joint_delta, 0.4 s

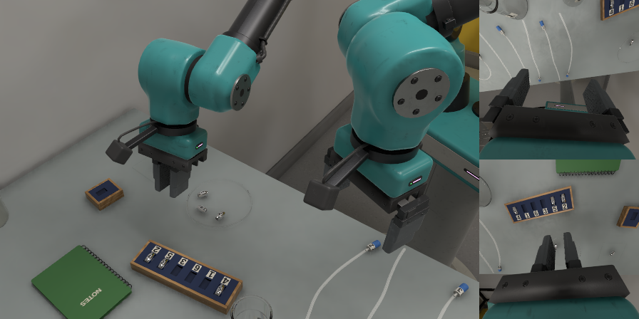R joints -19 56 65 -20 54 0, 801 -49 154, 20 11 -97, 47 -88 -1, 19. L joints -13 32 88 -21 66 23, 658 221 260, 0 0 -100, 0 -100 0, 94. Camera 974 453 664, -39 -64 -66, -85 52 -1

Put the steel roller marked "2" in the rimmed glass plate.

R501636316517528443500 L500500500500500500500
